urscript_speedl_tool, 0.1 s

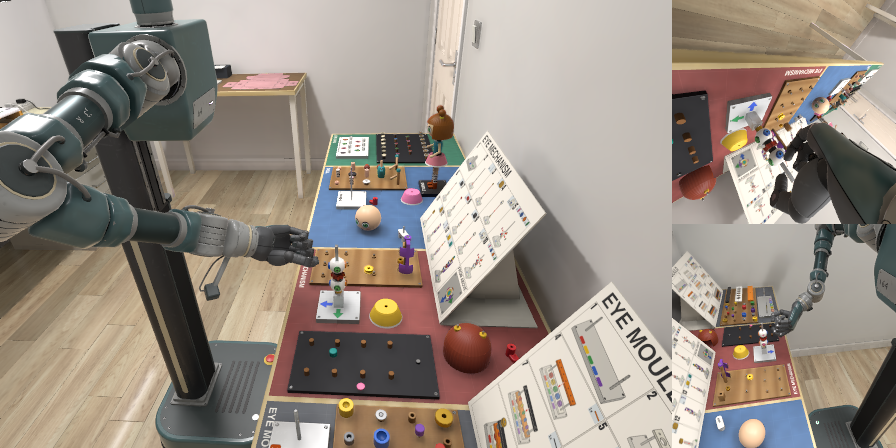R -49 484 655, 97 17 -20, 8 53 85, 10, tips 17 29 107, 18 65 108, 7 44 74, -10 40 65, -21 39 59. Base. Camera 615, -2 52 85, 100 4 0

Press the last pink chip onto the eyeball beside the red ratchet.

speedl(in_tool([-0.015, -0.091, 0.032, 0.08, 0.50, 0.41]), a=5)
rq_move(228)
set_thumb([0.000, 0.000, 0.000])
set_index([0.000, 0.000, 0.000])
set_middle([0.000, 0.000, 0.000])
set_ring([0.000, 0.000, 0.000])
set_little([0.000, 0.000, 0.000])
set_base([0.000, 0.000, 0.00])
